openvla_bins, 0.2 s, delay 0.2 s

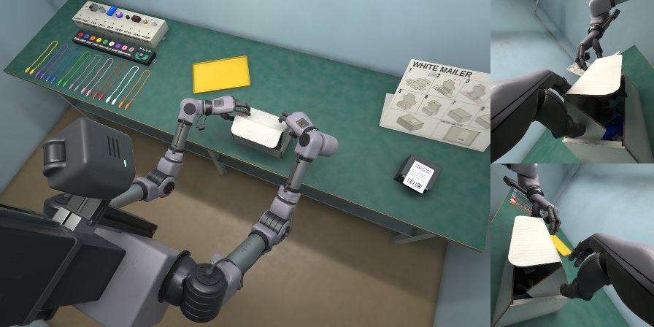R 169 -146 1060, -14 -2 99, -52 -85 -9, 47, tips 15 16 124, 24 81 126, 5 75 125, -11 41 62, -27 38 56. L -16 -205 1131, 67 19 72, -74 30 60, 57, tips 15 -11 124, 24 -84 125, 5 -83 126, -11 -40 66, -27 -38 59. Base. Camera 1109, -10 -38 -92

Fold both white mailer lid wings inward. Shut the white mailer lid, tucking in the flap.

126 123 122 106 144 125 183 128 127 128 128 128 128 128 129 128 128 128 128 128 128 129 128 128 128 128 128 128 152 128 128 128 128 128 128 128 128 128 128 128 128 128 128 128 128 128 128
